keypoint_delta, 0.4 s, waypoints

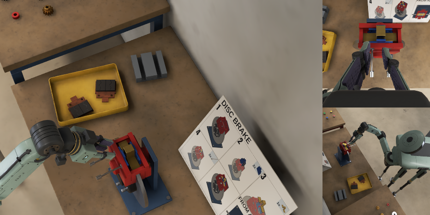R -130 1390 673, 54 80 26, 44 0 -90, 24. Base. Camera 1722, 2 86 51, 100 -2 0

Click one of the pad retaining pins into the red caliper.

R435548482520481510519482510
